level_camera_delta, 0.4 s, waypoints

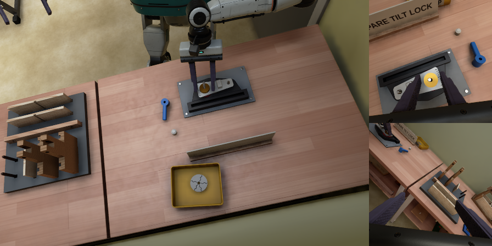R -639 632 654, 31 54 -78, -71 -42 -57, 128. L -48 806 422, -1 91 -40, -100 0 2, 48. Base. Camera 867, -14 93 34, 99 14 0

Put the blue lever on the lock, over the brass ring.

L493458498501500500500 B500500500
